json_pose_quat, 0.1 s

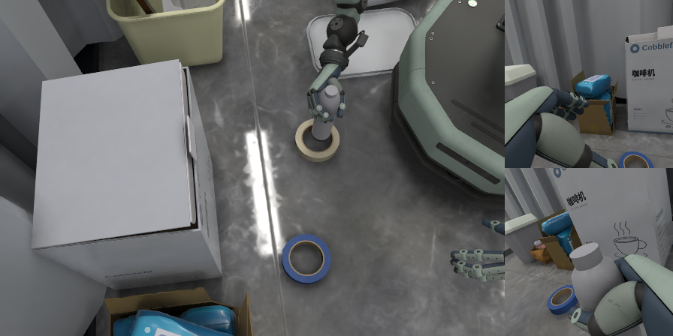R 325 -284 188, 47 82 -32, 87 -50 0, 9, tips 12 24 102, 18 49 103, 3 43 103, -10 53 101. L 461 56 346, 5 -75 -66, -95 17 -26, 81, tips 13 10 103, 18 -89 104, 3 -89 105, -11 -90 102. Camera 814 -106 1086, -29 -25 -92, -62 78 -1
{"right": {"position": [0.325, -0.284, 0.188], "rotation": [0.291, -0.703, -0.407, -0.505], "gripper": 0.009, "thumb": [0.012, 0.024, 0.102], "index": [0.018, 0.049, 0.103], "middle": [0.003, 0.043, 0.103], "ring": [-0.010, 0.053, 0.101]}, "left": {"position": [0.461, 0.056, 0.346], "rotation": [0.225, 0.542, -0.732, 0.346], "gripper": 0.081, "thumb": [0.013, 0.010, 0.103], "index": [0.018, -0.089, 0.104], "middle": [0.003, -0.089, 0.105], "ring": [-0.011, -0.090, 0.102]}}

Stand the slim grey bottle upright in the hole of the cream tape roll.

{"right": {"position": [0.327, -0.284, 0.182], "rotation": [0.291, -0.704, -0.408, -0.504], "gripper": 0.000, "thumb": [0.015, 0.048, 0.093], "index": [0.017, 0.039, 0.100], "middle": [0.004, 0.038, 0.101], "ring": [-0.010, 0.050, 0.100]}, "left": {"rotation": [0.225, 0.542, -0.732, 0.347]}}
